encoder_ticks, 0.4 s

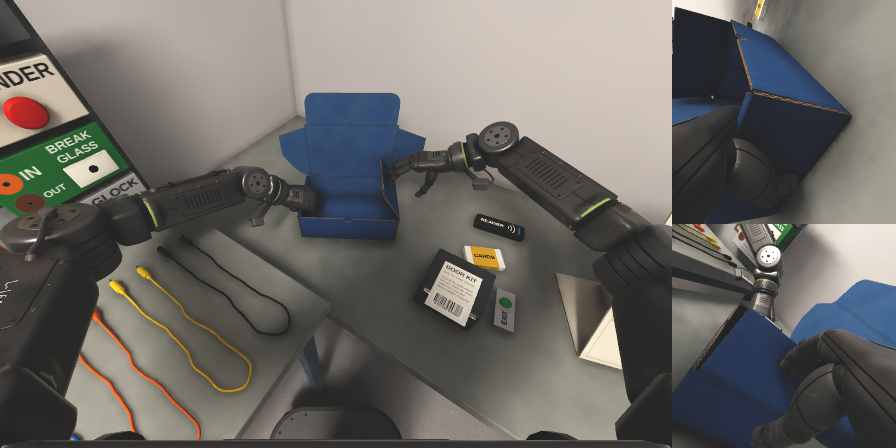R joints 67 45 -66 72 123 -60 -65, 594 -168 127, 9 34 -94, 24 90 35, 60, tips 12 2 105, 18 74 105, 3 76 105, -10 77 103, -23 75 92. L joints 73 34 -93 77 103 -34 -70, 611 80 21, 43 -4 -90, 2 100 -3, 5, tips 9 -30 103, 17 -46 104, 3 -48 104, -11 -48 102, -23 -49 92. Torso joints 678. Base. Head 0 50. Camera 125 -1 545, 64 0 -76, 0 -100 0
2807,2561,1301,2870,3443,1366,1306,60,12,2,105,18,74,105,3,76,105,-10,77,103,-23,75,92,2884,2438,994,2921,3216,1666,1250,5,9,-30,103,17,-46,104,3,-48,104,-11,-48,102,-23,-49,92,678,0,0,2048,2048,2616

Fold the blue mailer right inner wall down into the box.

2808,2550,1302,2858,3444,1359,1294,62,12,2,105,19,78,105,3,77,105,-10,76,102,-23,78,90,2860,2429,1000,2899,3224,1677,1215,0,15,-48,96,17,-39,102,3,-47,103,-11,-46,101,-23,-48,92,677,0,0,2048,2048,2616
